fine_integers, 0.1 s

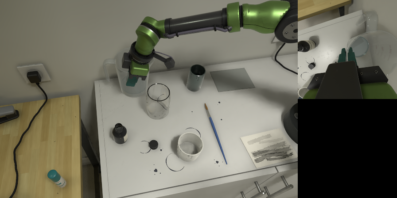R 569 235 100, 27 9 -96, 61 -78 10, 9. Camera 257 610 667, 32 -49 -81, -83 -56 2
56877,23541,9961,29310,10291,4480,895

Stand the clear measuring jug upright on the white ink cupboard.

56844,23547,9865,29295,10290,4434,3595
